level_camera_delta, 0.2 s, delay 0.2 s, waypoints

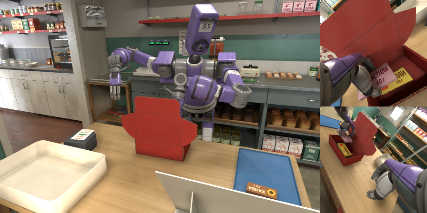R -255 358 1164, -2 100 -1, 7 -1 -100, 37, tips 15 21 125, 21 73 125, 4 73 125, -13 73 121. L 50 442 922, 3 100 9, 33 -9 94, 51, tips 15 -11 124, 24 -77 125, 7 -77 125, -10 -44 55. Base. Camera 580, -1 34 94, 100 3 0

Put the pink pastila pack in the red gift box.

R500500500500499501501t500500500i500500500m500500500r500500501 L455573511501502500486t501488499i500508499m500505499r500500500 B501500500
